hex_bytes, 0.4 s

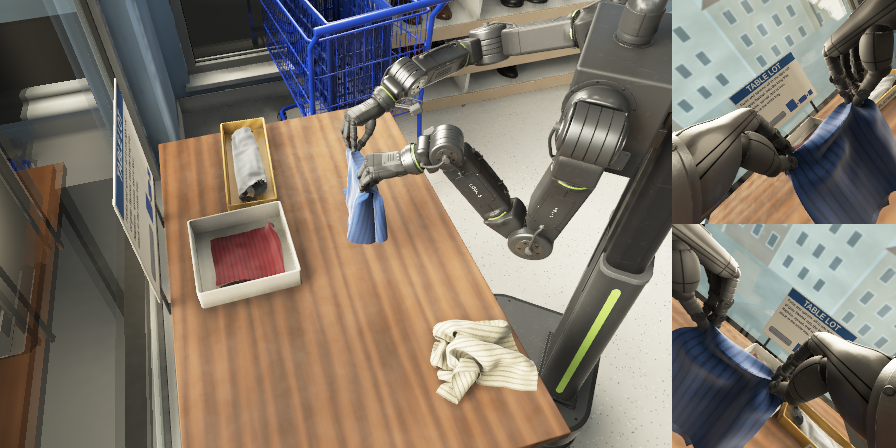R 13 829 1001, -29 92 -27, -85 -38 -37, 0, tips 15 27 104, 18 37 104, 6 38 105, -10 38 102, -23 40 92. L 42 829 883, -37 92 14, 93 37 -1, 0, tips 13 -30 105, 17 -42 105, 4 -40 105, -11 -38 102, -23 -55 92. Base. Camera 1906, -2 74 68, 100 3 0

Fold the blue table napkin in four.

80F8037FC800800800FFF8008008008008008008008008008008008008008008007F28037FB800800800FFF8008008008008008008008008008008008007FD8198018AC7878B0
